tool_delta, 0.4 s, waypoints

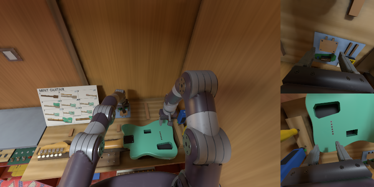R 164 682 429, 0 100 1, -99 0 -10, 54. L -140 787 620, -1 98 19, -99 1 -13, 76. Base. Camera 843, 0 70 72, 100 0 0

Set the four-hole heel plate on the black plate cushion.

R500500500 L507501528499499500500 B500500500
